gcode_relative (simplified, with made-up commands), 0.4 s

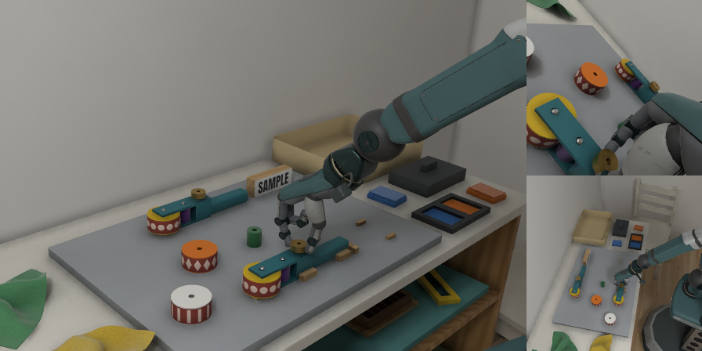R 446 193 896, 0 0 -100, 91 42 0, 11, tips 12 28 125, 17 64 125, 6 45 69. Camera -311 691 1400, 80 -45 -40, -47 -88 4

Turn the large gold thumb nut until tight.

G91 G1 X0.0 Y0.0 Z0.0 A0.0 B0.0 C0.0 S17.5
M100 (thumb) -1.5 -17.2 2.8
M100 (index) -2.6 16.5 2.8
